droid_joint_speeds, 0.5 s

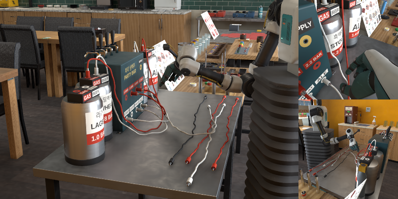R joints 16 1 99 -40 -87 102, 508 -352 164, 54 -7 -84, -14 -99 -1, 11, tips 15 28 124, 15 66 125, 7 43 74, -10 40 66, -21 39 59. Torso joints 360. Base. Camera 726 1391 630, -9 -95 -30, -100 9 0

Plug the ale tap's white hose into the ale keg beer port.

[-0.42, 0.21, 0.65, 0.02, -0.01, -1.05, 0.89, 0.000, 0.000, 0.000, 0.000, 0.000, 0.000, 0.000, 0.000, 0.000, 0.000, 0.000, 0.000, 0.000, 0.000, 0.000, 0.000, 0.000, 0.000, 0.000]
